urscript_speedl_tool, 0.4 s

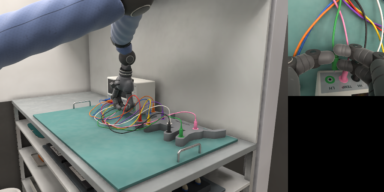R -107 289 1124, -12 97 20, -66 -23 72, 0, tips 0 -14 158, 15 4 160, -15 12 160. Base. Camera 1230, 0 19 98, 100 0 0

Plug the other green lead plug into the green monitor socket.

speedl(in_tool([-0.016, -0.005, 0.006, -0.01, -0.03, 0.19]), a=5)
rq_move(255)
set_thumb([0.000, 0.000, 0.000])
set_index([0.000, 0.000, 0.000])
set_middle([0.000, 0.000, 0.000])
set_base([0.000, 0.000, 0.000])
